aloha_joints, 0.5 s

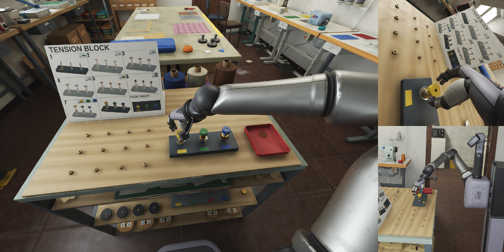R joints 145 37 46 118 -72 -35 29, 460 -17 90, 1 0 -100, 76 65 0, 39, tips 11 13 104, 20 64 106, 5 65 106, -8 34 55. Torso joints 619. Base. Head -7 47. Camera 129 -11 471, 68 -8 -73, -12 -99 0
[2.531, 0.639, 0.796, 2.056, -1.255, -0.610, 0.501, 0.49, 0.011, 0.013, 0.104, 0.020, 0.064, 0.106, 0.005, 0.065, 0.106, -0.008, 0.034, 0.055, 0.619, 0.000, 0.000, 0.000, -0.119, 0.819]

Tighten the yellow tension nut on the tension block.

[2.536, 0.633, 0.800, 2.060, -1.250, -0.612, 0.509, 0.45, 0.015, 0.016, 0.104, 0.020, 0.064, 0.106, 0.005, 0.065, 0.106, -0.008, 0.034, 0.055, 0.619, 0.000, 0.000, 0.000, -0.119, 0.819]
